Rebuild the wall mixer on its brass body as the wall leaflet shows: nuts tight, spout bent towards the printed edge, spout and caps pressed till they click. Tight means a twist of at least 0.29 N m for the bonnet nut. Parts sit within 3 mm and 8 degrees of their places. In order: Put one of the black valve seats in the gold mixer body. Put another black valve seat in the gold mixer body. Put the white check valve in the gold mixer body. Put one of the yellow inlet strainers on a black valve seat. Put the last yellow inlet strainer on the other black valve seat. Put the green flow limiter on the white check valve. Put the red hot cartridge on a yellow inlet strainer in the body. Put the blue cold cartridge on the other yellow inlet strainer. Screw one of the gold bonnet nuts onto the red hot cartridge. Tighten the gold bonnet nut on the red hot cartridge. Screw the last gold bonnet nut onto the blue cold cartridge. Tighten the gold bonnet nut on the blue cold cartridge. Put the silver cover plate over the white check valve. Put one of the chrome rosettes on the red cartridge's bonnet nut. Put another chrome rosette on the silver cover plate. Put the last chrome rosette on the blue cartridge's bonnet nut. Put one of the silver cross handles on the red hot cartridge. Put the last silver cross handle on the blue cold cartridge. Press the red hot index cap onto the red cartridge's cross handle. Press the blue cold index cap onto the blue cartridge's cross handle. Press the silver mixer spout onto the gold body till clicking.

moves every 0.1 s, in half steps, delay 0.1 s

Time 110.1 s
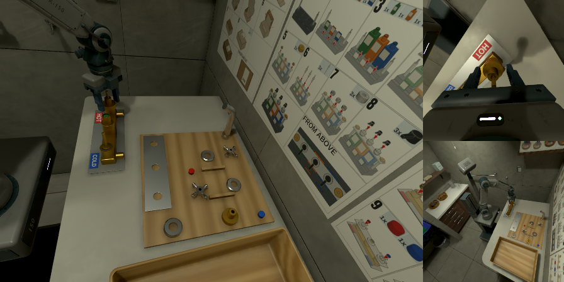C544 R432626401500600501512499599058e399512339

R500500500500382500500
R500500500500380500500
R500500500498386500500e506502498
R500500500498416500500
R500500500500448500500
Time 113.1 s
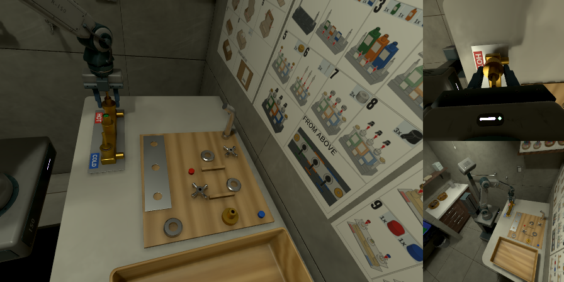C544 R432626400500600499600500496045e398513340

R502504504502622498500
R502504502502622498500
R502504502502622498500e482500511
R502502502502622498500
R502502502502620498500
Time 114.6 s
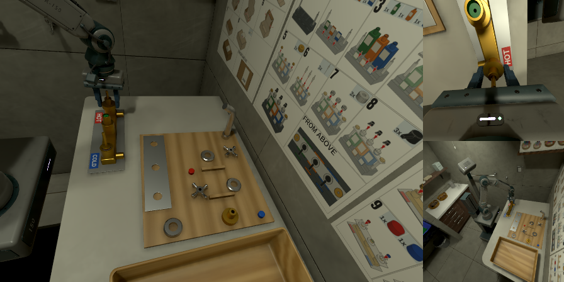C544 R432626401499600500400499506045e389513347

R500502500500564500500
R500502500500534500500
hold
R500502500500502500500
hold
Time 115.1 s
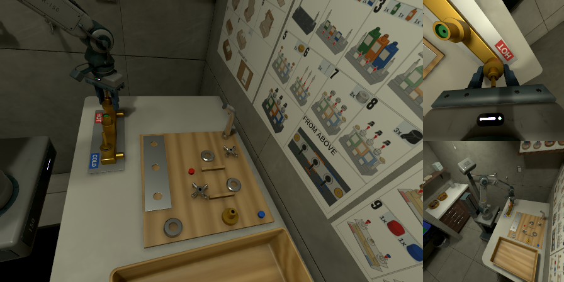C544 R432627401500600500406499535044e387514347

hold
R498502500500522500500
R498502500500540500500
R498502498500530502500
R498502498500514502500
hold
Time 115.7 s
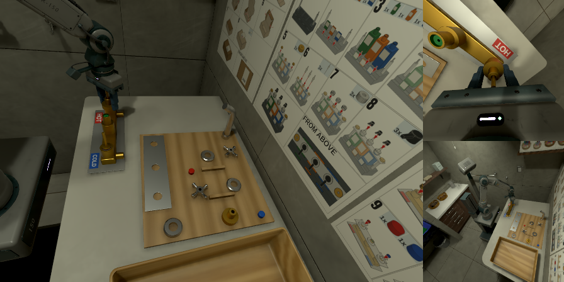C544 R432627401500600500413499550044e387514348

hold
R498502500500522500500e490502508
R498502500500540500500e465508525
R498500500500536500500e461510529
hold
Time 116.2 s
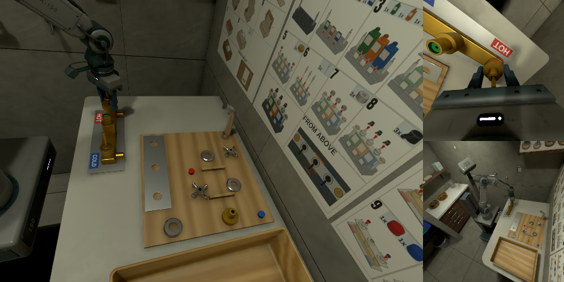C544 R432627401500600500423500564045e382515351

hold
R498502500500522502500e465516529
R498502500502538502500e434528551
R498500502502530500500
hold
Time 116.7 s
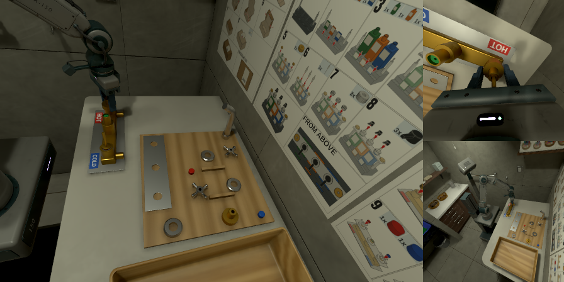C544 R432627401500600501437499578045e373518358

R498500502500504502500
hold
hold
R498498502500500500514e490504506
R500496502500496500500e486508509
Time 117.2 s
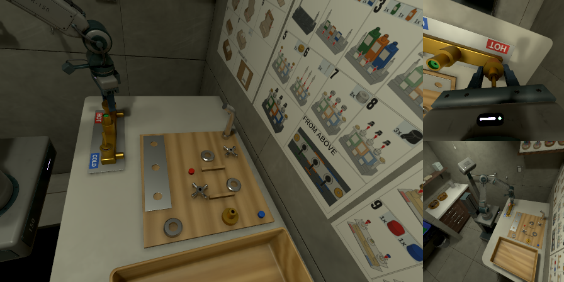C544 R432627401500600500439499579044e372519359

R500496502500476500500e481510513
R500498498500450500500e492506508
R500500500500418500500
R502500498500394500500
R502500498500384500500
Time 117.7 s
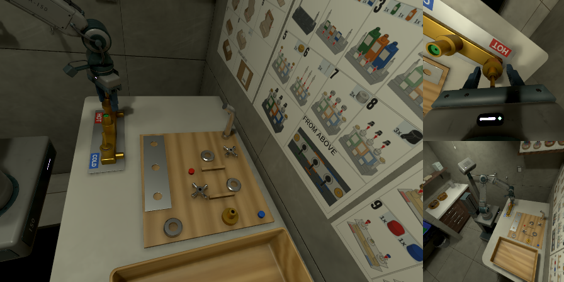C544 R432626401499600500410499544059e373518358

R500500500500386500500
R500500500500404500500
R502498500500430500500
R500498500500462500500
hold
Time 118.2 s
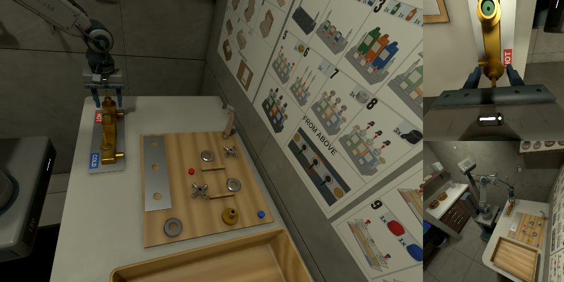C544 R433626401499600500407499463059e380516353

hold
hold
R500500498500500500481
hold
hold
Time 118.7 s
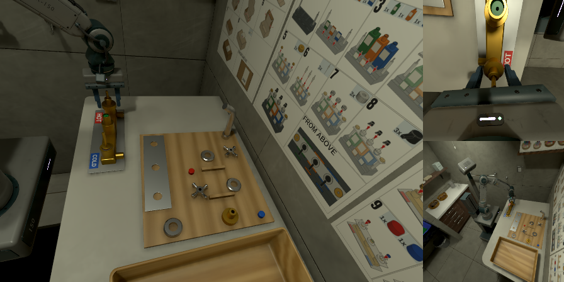C544 R432626401499600500408499461044e380516353

hold
R502500500500512500500
R502502500500532500494
R500502502500538500500
R500502502
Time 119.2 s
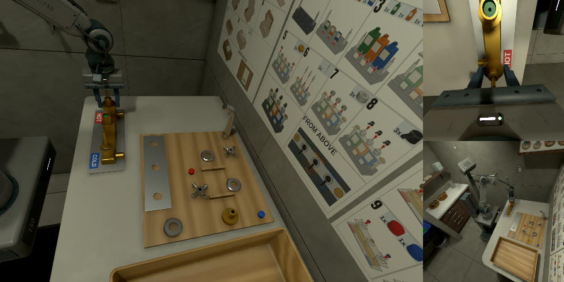C544 R432626401499600500403499476045e379516353

R500502500500510500500
hold
hold
R500502500500524500500
R500502500500540500500
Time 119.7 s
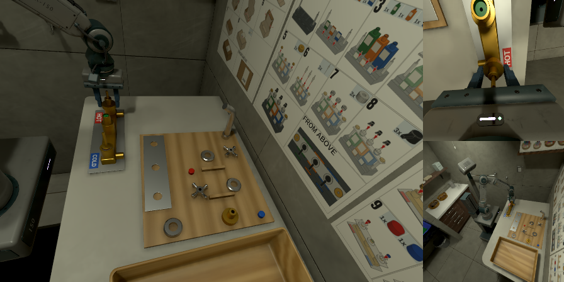C544 R432626401499600500401499484045e378516354

R500502500500532500505
R500502500500514502504
hold
hold
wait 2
R500502500500522500500
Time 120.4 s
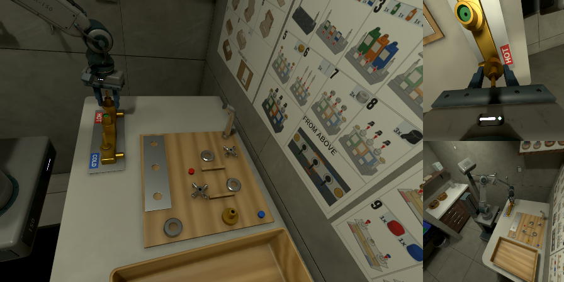C544 R432626401499600500400499499043e377517355

R500500500500540500500
R500500500500534500500
hold
hold
hold
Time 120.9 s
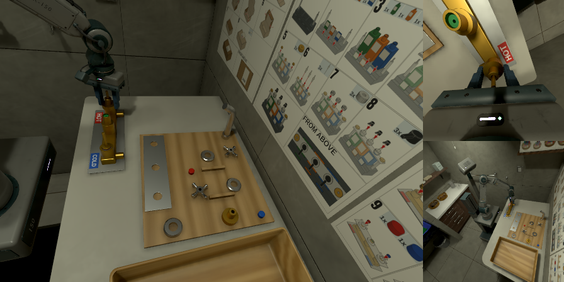C544 R432626401499600500401499516044e376517355

R500498498500504500511
hold
hold
hold
R500498500
R500482500
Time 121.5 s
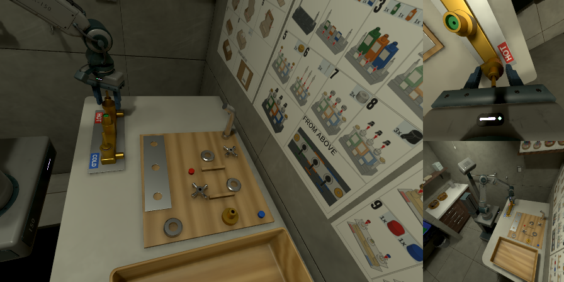C544 R432626401499600500402499517055e376517355

R500462500
R502436498
R506418492500498500500
R525410477500486500500
R548416458498474502500
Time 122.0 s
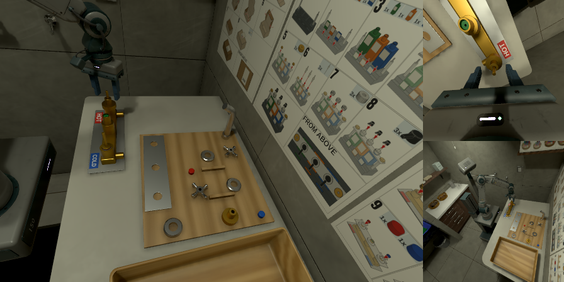C544 R433611400500600501401500516055e377512343

R574450439498460500500
R589486427500452500500
R593512422500448500500
R595520420498448500503
R595522422498448498500
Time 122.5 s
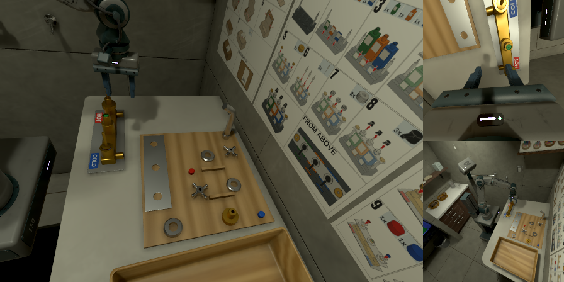C544 R454604383499600500403499476055e387511340

R595522422500446498500e545514534
R595522420500446498500
R593522422498446500500
R595522422498446500500
R595522422500448498500
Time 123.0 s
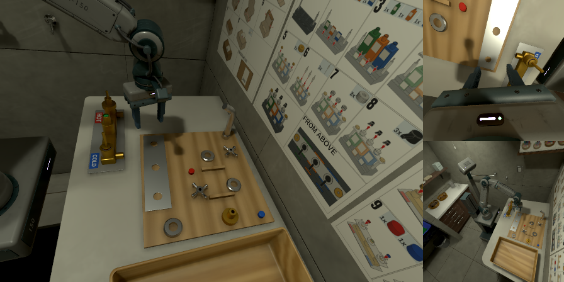C544 R479610362499600500425499434058e403516348

R595522420500448498500
R593522420500446498500
R593522422498446500500
R595522422498448500503
R595522422500448498500
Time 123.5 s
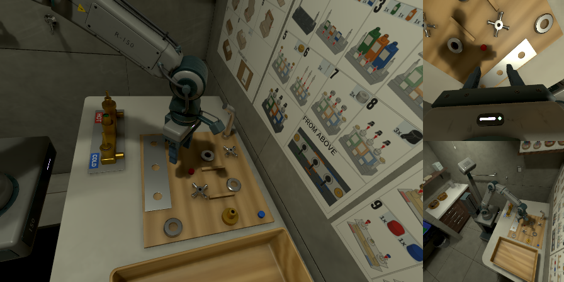C544 R504616342499600500464499407059e426525346

R595522422500448498500e587548471
R593522422500448498500
R589522427498448500500
R579518433498454500500
R566516445500464500500
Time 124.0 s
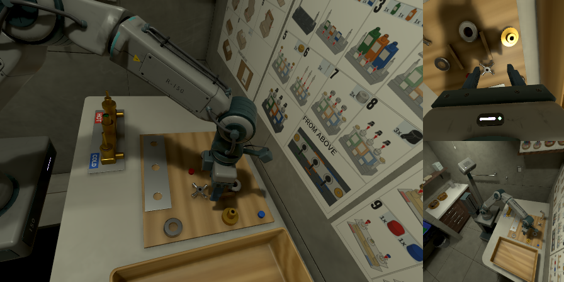C544 R529622322499600500510500401061e448538336

R548512462500474498500
R533508473500482498500
R517502487500490498500
hold
hold
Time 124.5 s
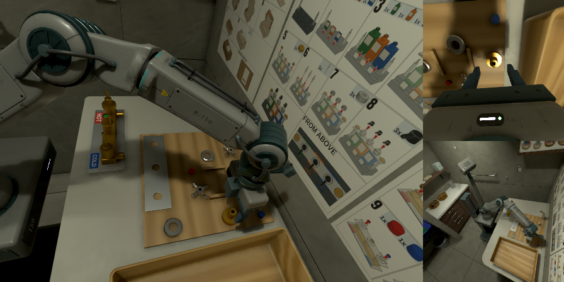C544 R539624314500600500528500404061e454544331

hold
hold
R502516500
R504532500502500502500
R504546498
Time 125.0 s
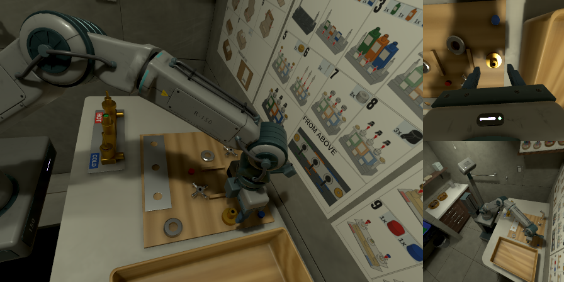C544 R539626314500600500528500404061e455545331

R504550498
R502544500
R500534500
R500522500
R500514500
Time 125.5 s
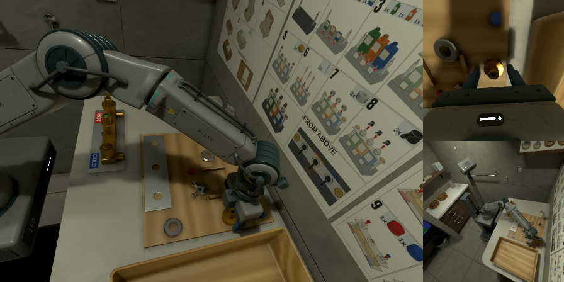C544 R539638314499600501528501404061e458549331

hold
hold
R500500500500500500478
hold
R500500500
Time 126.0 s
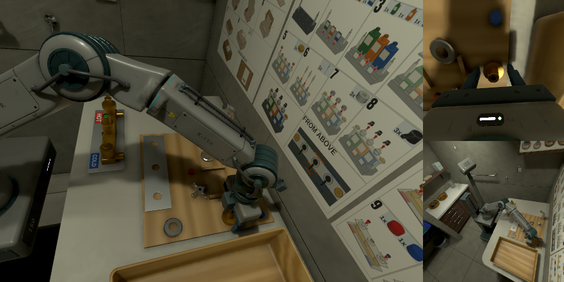C544 R539638314499600501528501404044e458550331

hold
hold
R500500500500500500494
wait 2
R498482500
R494462502500496500500e488484506
R476448509500476500500
R455448518500452500500
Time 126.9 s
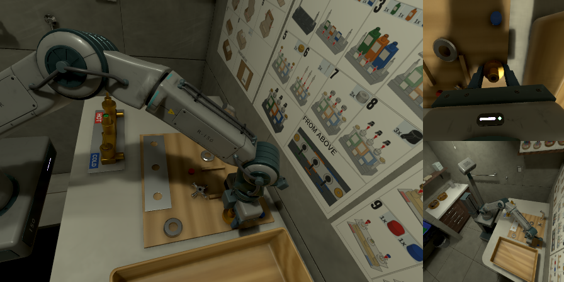C544 R539634314499600501531501405044e455546331

R431456527500430500500
R415468535500412502500
R406474538498404502500
R406474538498402502500
R406474538500402502500
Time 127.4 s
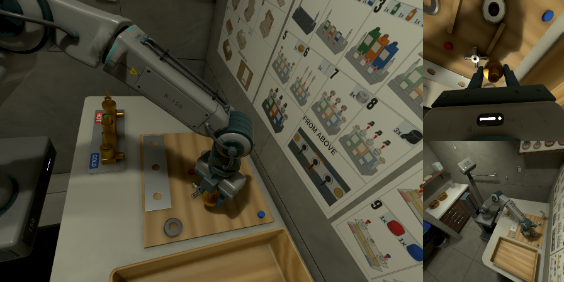C544 R519624322499600500586501449044e437527330

R406474540500402502500
R406474540500402502500
R406474538500402502500
R408476538500402502500
R408476538500402502500
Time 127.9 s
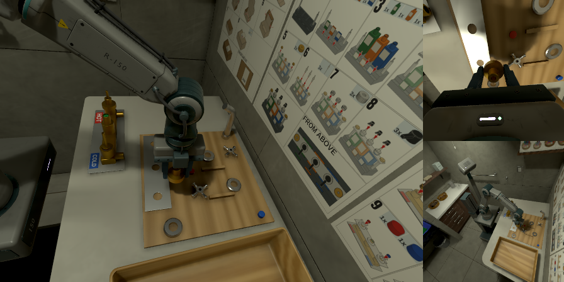C544 R491617334500600499589501545044e415514324

R406474540500402502500
R406474540500402502500
R408474540500402500500
R408474540500402500500
R408474538500404502500
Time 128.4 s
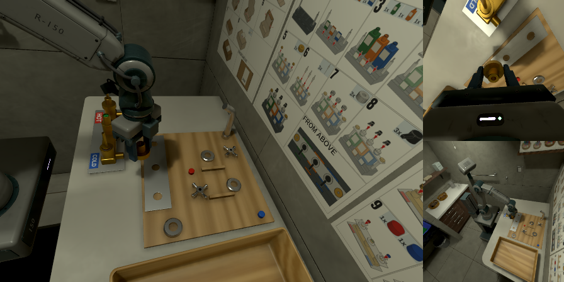C544 R469611343501600499529501596044e394508318

R415476537500410502500
R441484526500438502500
R469490513500468502500
R486496507500482502500
R488496508500484500500
